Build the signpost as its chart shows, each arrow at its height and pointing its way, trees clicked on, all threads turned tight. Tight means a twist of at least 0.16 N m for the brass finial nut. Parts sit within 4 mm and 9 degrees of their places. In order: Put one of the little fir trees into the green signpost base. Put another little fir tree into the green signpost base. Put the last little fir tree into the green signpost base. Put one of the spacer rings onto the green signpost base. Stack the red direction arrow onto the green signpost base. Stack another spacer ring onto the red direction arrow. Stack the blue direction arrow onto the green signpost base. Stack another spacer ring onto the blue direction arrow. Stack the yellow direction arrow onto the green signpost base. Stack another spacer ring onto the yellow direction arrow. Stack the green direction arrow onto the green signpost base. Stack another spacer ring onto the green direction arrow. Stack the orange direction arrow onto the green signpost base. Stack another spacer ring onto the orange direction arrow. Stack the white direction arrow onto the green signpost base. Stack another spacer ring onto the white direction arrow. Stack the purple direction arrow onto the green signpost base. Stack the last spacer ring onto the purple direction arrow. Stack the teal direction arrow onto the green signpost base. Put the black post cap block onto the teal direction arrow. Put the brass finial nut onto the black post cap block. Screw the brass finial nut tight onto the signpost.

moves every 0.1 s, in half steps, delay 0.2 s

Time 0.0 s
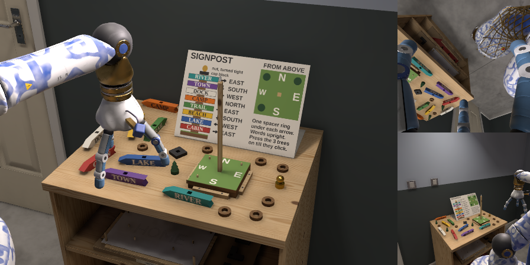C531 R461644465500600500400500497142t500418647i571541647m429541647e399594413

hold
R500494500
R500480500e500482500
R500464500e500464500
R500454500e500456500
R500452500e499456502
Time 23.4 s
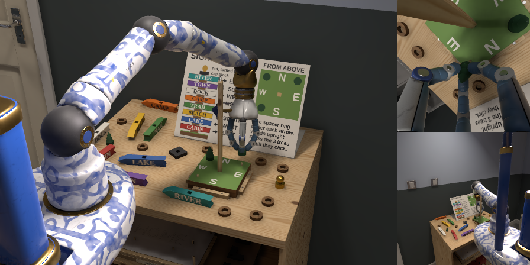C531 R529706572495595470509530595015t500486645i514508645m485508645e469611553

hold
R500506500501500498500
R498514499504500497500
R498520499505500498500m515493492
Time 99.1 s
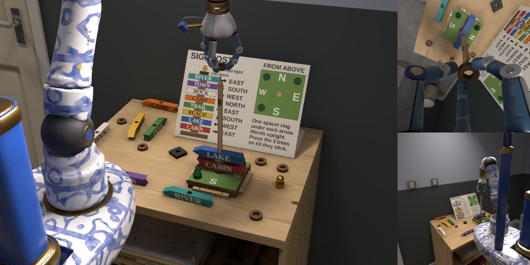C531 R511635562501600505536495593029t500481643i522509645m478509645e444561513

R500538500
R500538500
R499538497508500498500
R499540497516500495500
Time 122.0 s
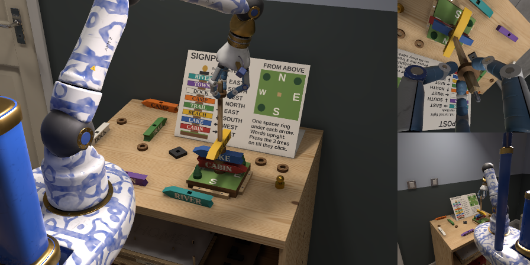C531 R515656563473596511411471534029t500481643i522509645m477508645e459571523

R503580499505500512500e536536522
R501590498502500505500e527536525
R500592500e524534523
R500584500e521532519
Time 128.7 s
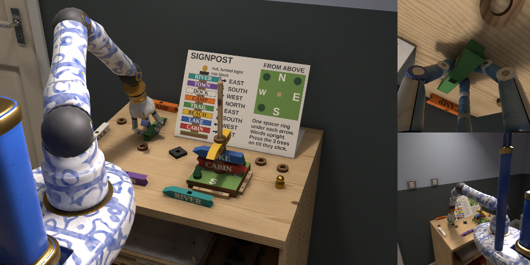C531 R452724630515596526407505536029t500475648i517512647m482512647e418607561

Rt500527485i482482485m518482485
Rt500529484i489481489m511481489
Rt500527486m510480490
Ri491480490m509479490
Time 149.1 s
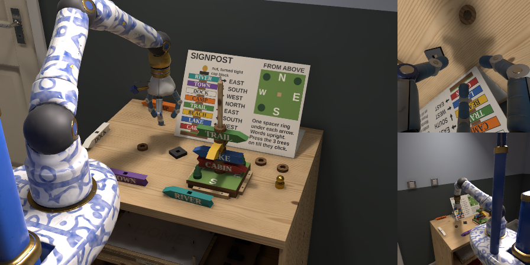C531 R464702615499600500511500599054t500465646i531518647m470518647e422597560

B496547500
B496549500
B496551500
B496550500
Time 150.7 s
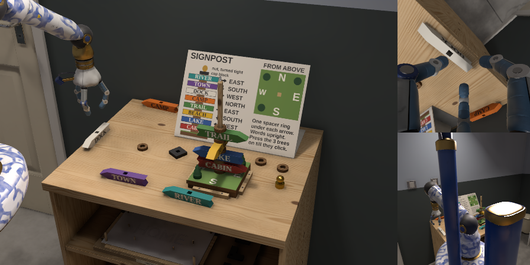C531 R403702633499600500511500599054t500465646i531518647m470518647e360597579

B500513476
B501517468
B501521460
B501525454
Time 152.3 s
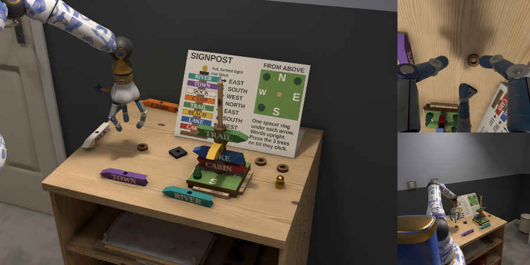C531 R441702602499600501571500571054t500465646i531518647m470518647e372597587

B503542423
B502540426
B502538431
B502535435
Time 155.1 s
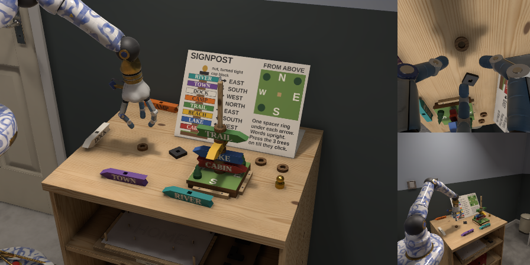C531 R451701610509599507585489551054t500465646i531518647m470518647e377594604

R496500613503474490500e482512536
R496500608503474490500e485516535
R498498609502476488500
R497498611502476488500
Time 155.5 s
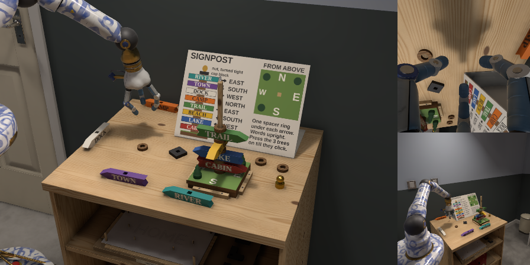C531 R450701635514598511572482567054t500465646i531518647m470518647e373596612

R496498613502474488500
R497502611501476489500
R498504609501476489500
R499508603500476488500
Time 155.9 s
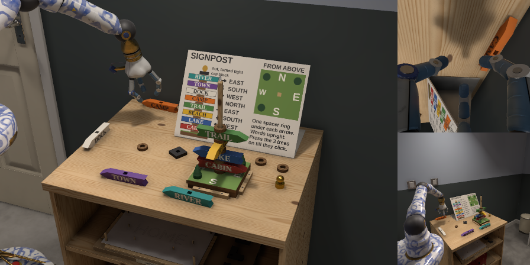C531 R449701660520597515557476579054t500465646i531518647m470518647e370602620

R498518589501482489500
R500530569501490494500
R502534540502496497500
R504532518
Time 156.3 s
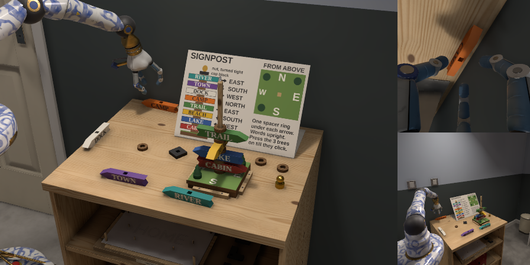C531 R449704681524595518543473586054t500465646i531518647m470518647e370614627

R502518505
hold
hold
R501500498
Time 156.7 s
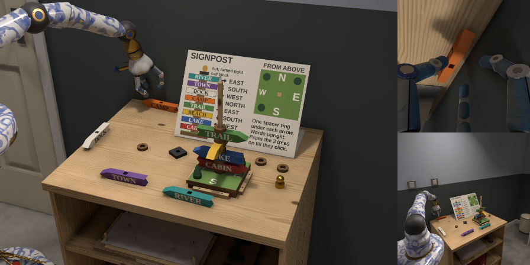C531 R449709685525595519541472587054t500465646i531518647m470518647e371622629

R500500496
R499496486
R499490474501498498500
R500488472502488492500e490456494
R498492478502478488500t500502500i497498500m502498500e489456491
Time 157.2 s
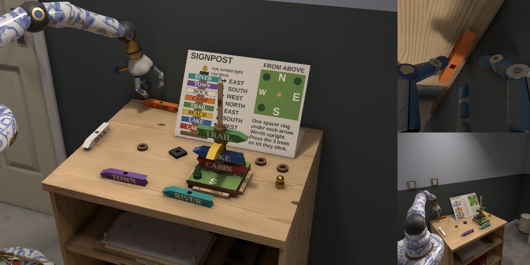C531 R449709683525595519541472587054t500465646i531518647m470518647e371620629

R503494486502480488500t500508500i492495500m507495500
R510496490502488492500t500512500i489494500m510494500
Rt500512500i489494500m511494500
R501500498500498500500t500512500i489494500m511494500
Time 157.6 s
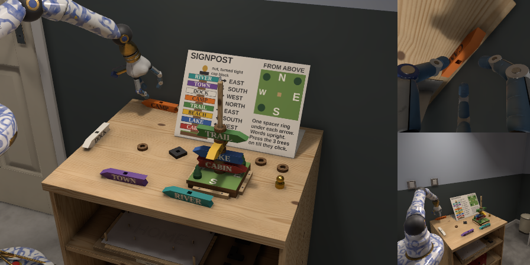C531 R450707679529592524528467590048t500468646i528516647m472516647e369611627

Rt500503499i495497498m505497498
Rt500513494i482490490m517490491
Rt500504500i497498500m503498500
Rt500507498i491495496m508495496
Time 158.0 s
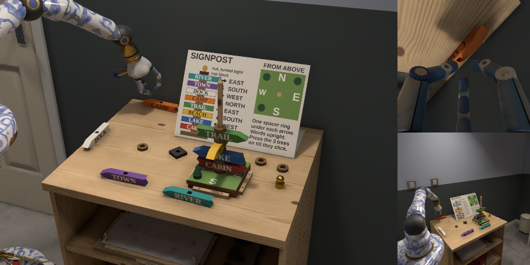C531 R451707678530592525526467591021t500482646i516509647m484509647e370611626

Rt500494503i507504504m494504504
Rt500499501i500500501m500500501
Rt500510496i489493494m511494494
Rt500500501i501500501m499500501
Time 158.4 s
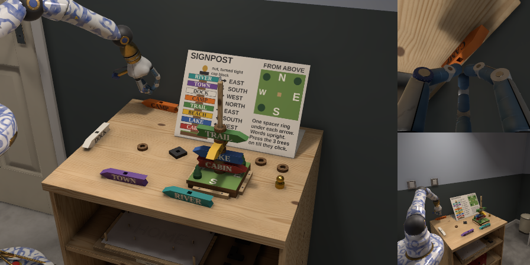C531 R451707678530592525526467591005t500488644i508505643m492505643e370611626

Rt500507497i491495495m509495495
Rt500495503i506504504m494504504
R505502498t500496502i506504503
R516508493i506504503
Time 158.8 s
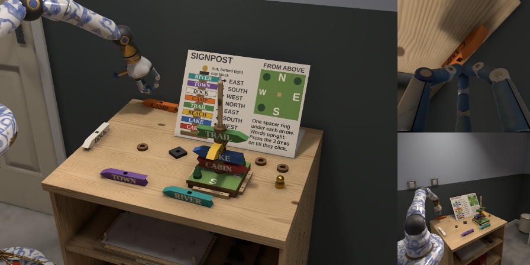C531 R451707678530592525526467591002t500489645i507503644m493504643e370611626

R526510487
R534508485
R536502486
R527502488
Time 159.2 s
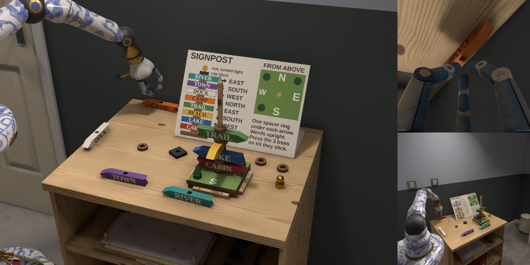C531 R454709677530592525526467591012t500486646i512507646m488507647e372613625

R517500494
hold
hold
R500498500
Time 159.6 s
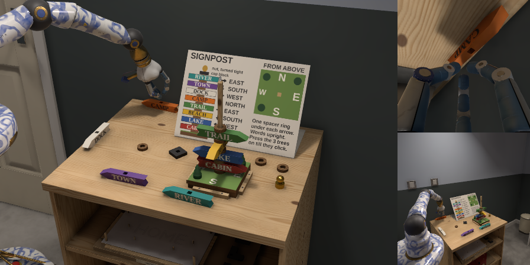C531 R460709675530592525526467591013t500485647i512507647m487507647e376618622

hold
hold
R501514503
R502530508
R505540512
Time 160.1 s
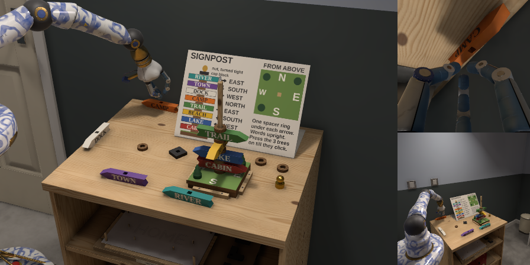C531 R460709674530592525526467591013t500485647i512507647m487507647e376618622

R505542512
R503534511
R502524508
R503512504503500499500
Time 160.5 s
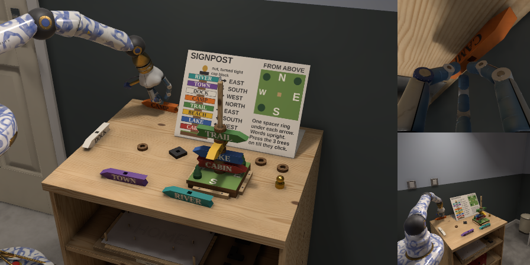C531 R461717677530592525526467591013t500485647i512507647m487507647e378626623

R502502501
hold
hold
hold
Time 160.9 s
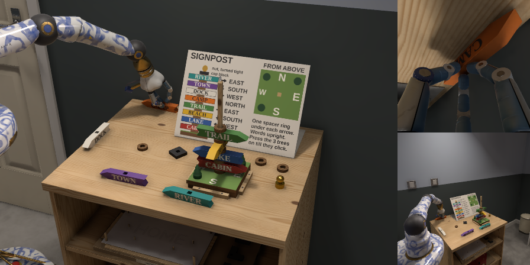C531 R461720678530592526526466590012t500485647i512507646m488507647e379629623

hold
R498500495497500501500i501501501
R495500488495500502500
R491500479491500504500
R490500474487502507500i502499500
R492502477488502505500i502498500
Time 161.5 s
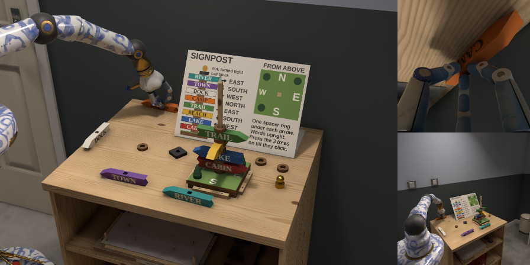C531 R460720676529593524526469591013t500485647i512509647m487508647e378629623

R494504483492500502500m499499500
R496506491495500502500i501496499m499499500
hold
R499504497i501495499
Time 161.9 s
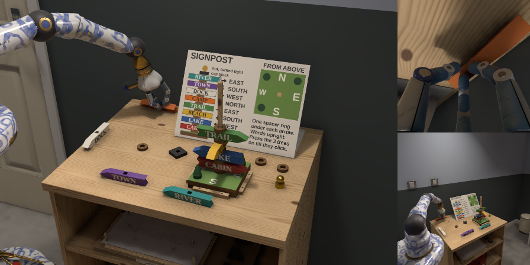C531 R459720672527595517527475593014t500485647i512511647m488507646e377627624

Ri502494500
hold
R499500497i502493500
R499490497i502493500m499501501
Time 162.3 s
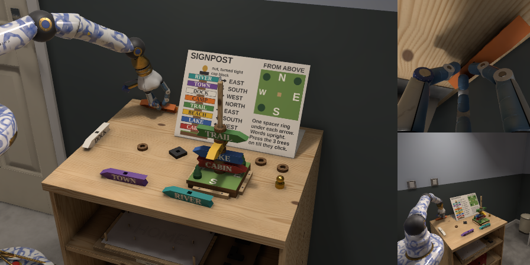C531 R459720672527595517527476593014t500485647i512510646m487507646e377627624

R501478498t500495500i507496500m494504501
R500464500t500492500i508504500m492505500
R500464500i505507500m494504500
R500480500t500496500
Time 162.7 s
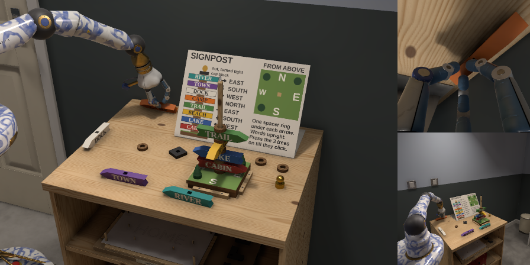C531 R459716671527595516527476593018t500483647i516504647m485508647e377625624

hold
Ri500502500
Ri500501500
R498500503t500495500i504503500m496502500
R494500510501502503500t500490500i509505500m491505500
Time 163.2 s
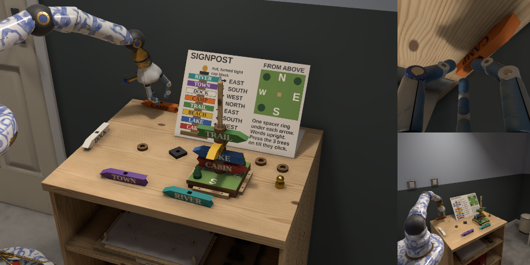C531 R459713671527595516527476593029t500477647i520511647m480511647e376622624

R487500518503502504500t500489500i510506500m490506500
R481500526505502503500
R477498533505502503500
R478500536505502503500
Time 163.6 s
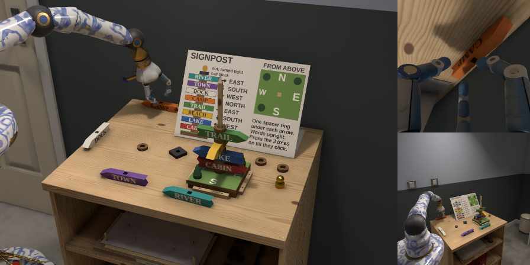C531 R457713674525595517529476593049t500467647i528516647m472516647e376623624

R479502534505504503500
R479502529
R482504524503502502500
R491508516
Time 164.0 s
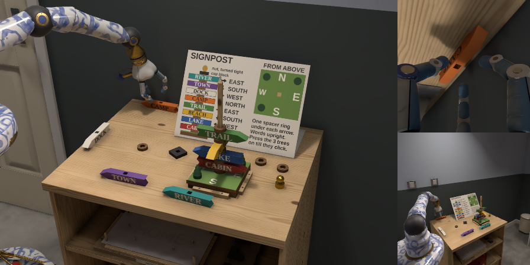C531 R452713682524595520532473591054t500465647i530518647m470517647e374624627

R495514509
R498522503501500503500
R501526503
R503528502
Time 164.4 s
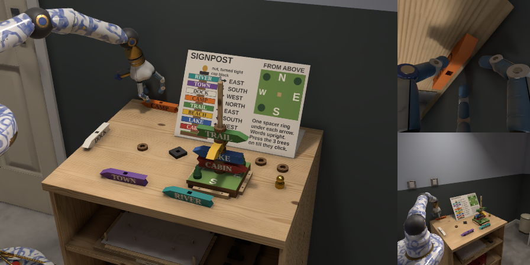C531 R450716685523595521532472590054t500465647i530518647m470518647e373626628

R501524503
R499520502
R500514500501500498500t500505500i496497500m505497500
R500510500t500511500i491495500m510494500
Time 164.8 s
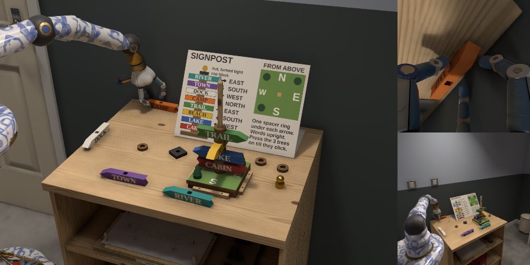C531 R450721686522595521533473590054t500465647i530518647m470518647e375632628

R500506500t500512500i490494500m511494500
R500504500t500512500i489494500m511494500
R498504499t500499500i489493500m511493500
R498506499t500505498i495496498m505496498
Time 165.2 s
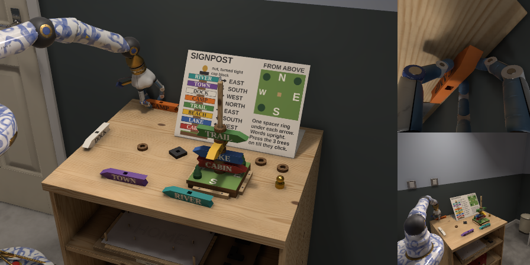C531 R450723686523595521533472590035t500475647i522514647m478513647e375633628

Rt500515493i486490491m515489490
R500506500t500525488i478485483m522485482
Rt500528485i476482481m524483481
Rt500528485i486483488m515483487
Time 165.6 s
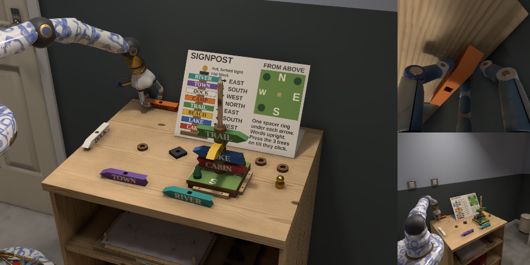C531 R450724685523595521533472590022t500476646i512511644m488511644e375633628

Rt500526487i491483491m510482491
Ri485484487m515484487
hold
R498496499
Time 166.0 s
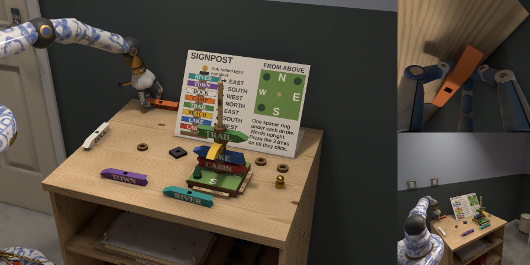C531 R450724685523595521533472590016t500477646i506511641m495511641e375634628

R497482496
R497458485e488450505
R491434463
R486424444
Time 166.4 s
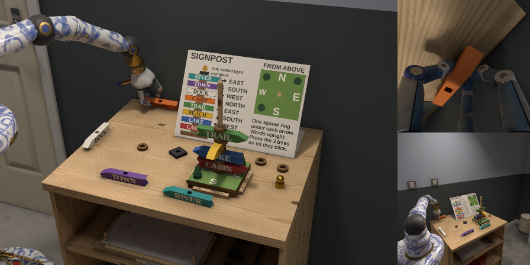C531 R450721685523595521532472590016t500477646i506511641m495511641e374631628

R483426428
R482434419
R480438413
R479442410
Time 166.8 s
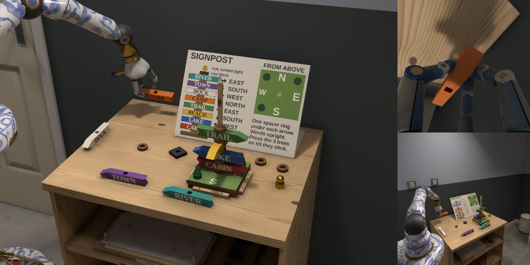C531 R447706672523595522532471590016t500477646i506511641m495511641e370609625

R477446411
R476446408e476430450
R475448406e473436450
R472450406
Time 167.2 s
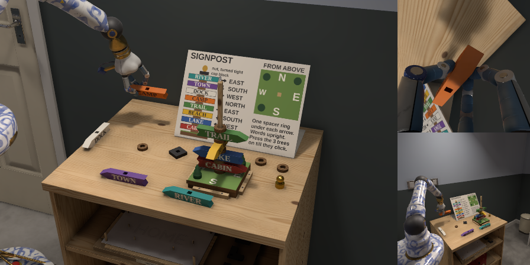C531 R442693653524595522532471590016t500477646i506511641m495511641e366589614

R472452406
R472454406
R471454408
R471456408
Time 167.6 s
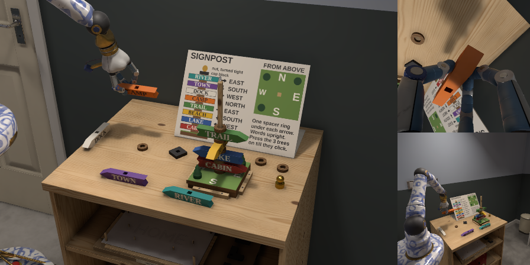C531 R436683632524595522532471590016t500477646i506511641m495511641e360575601

R472456404
R473458405
R476458404
R477458402
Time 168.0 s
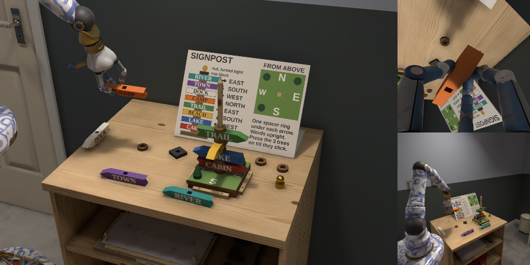C531 R430673612524595522532471590016t500477646i506511641m495511641e352565588

R481460400
R482462401
R482464401
R485464400
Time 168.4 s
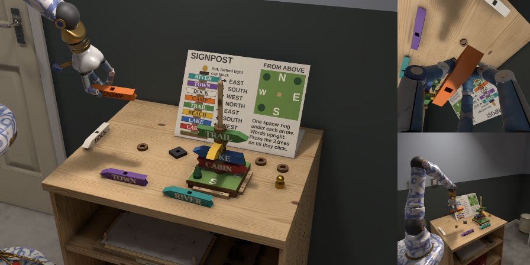C531 R425664591524595522532471590016t500477646i506511641m495511641e343560577

R487464401
R489470418m515483486
R492476441
R496486466
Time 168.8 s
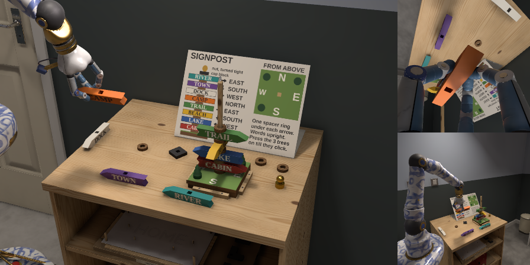C531 R422656570524595522532471590016t500477646i506511641m495511641e337557570

R499494486
hold
R500500500
hold
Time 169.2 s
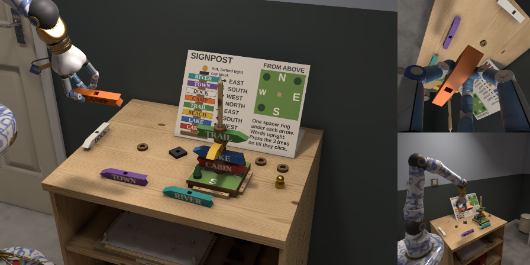C531 R421654563524595522532471590016t500477646i506511641m495511641e335557568

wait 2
B500498503
B500494510
B500490519
B499486527
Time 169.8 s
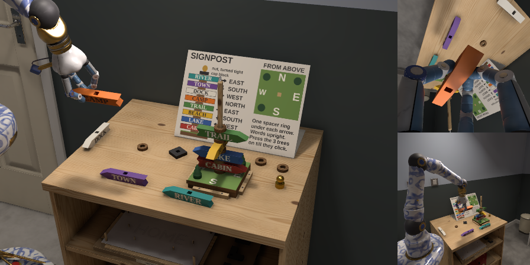C531 R421654564523595522532472591016t500477646i506511641m495511641e335557568

B499481534
B500477541
B500473549
B500469555
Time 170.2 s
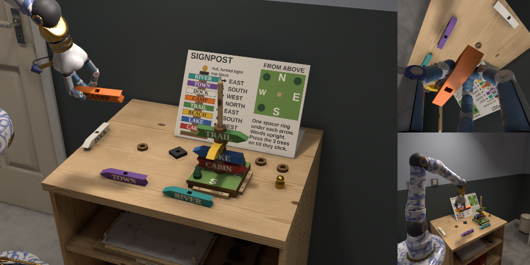C531 R420654568521595524523472593016t500477646i506511641m495511641e335557564

B500466561
B500463566
B500460572
B501459573
